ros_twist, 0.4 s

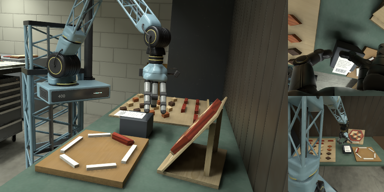R 639 154 106, 1 -1 -100, 80 -60 1, 18, tips 0 -22 158, 30 124 157, 0 19 160, -30 125 157. Base. Camera 1388 -508 361, -76 62 -21, 62 78 6

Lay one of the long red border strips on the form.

twist: {linear: {x: -0.097, y: 0.252, z: 0.002}, angular: {x: 0.00, y: 0.01, z: 1.07}}
gripper: {position: 0.018}
thumb: {thumb_x: 0.000, thumb_y: 0.000, thumb_z: 0.000}
index: {index_x: 0.000, index_y: 0.000, index_z: 0.000}
middle: {middle_x: 0.000, middle_y: 0.000, middle_z: 0.000}
ring: {ring_x: 0.000, ring_y: 0.000, ring_z: 0.000}
cmd_vel: {linear: {x: 0.000, y: 0.000}, angular: {z: 0.000}}
